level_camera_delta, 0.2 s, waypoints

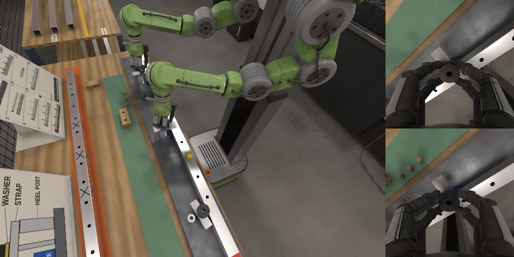R -221 643 808, 0 100 0, 17 0 99, 27, tips 19 -24 143, 18 19 145, -18 16 146, -18 -20 147. L -66 642 460, 0 100 0, 29 0 96, 25, tips 21 19 146, 18 -22 146, -18 -18 146, -18 18 146. Base. Camera 752, 7 83 56, 100 -8 0

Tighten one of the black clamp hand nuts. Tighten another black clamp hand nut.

R500499499499460500501t500499500i500498499m500499499r500499500 L500500499500460500505t499504500i500495500m500495500r500505500
